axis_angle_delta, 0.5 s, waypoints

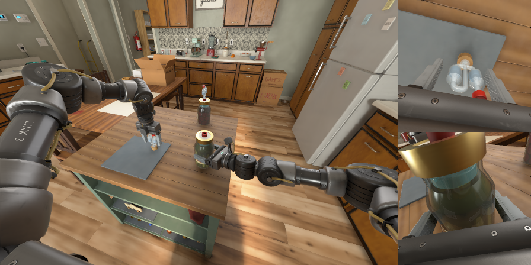R 577 115 81, 44 86 -25, 89 -46 0, 91. L 596 400 61, 0 -1 -100, -6 -100 1, 76. Base. Camera 134 22 530, 77 20 -60, 25 -97 0

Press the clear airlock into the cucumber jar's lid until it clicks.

right position: 0.0 0.0 0.0; rotation: -0.08 0.18 0.98 0.1; gripper: 8.1
left position: 0.0 0.0 -1.1; rotation: 0.63 -0.69 0.36 0.2; gripper: 3.6
base: 0.0 0.0 0.0
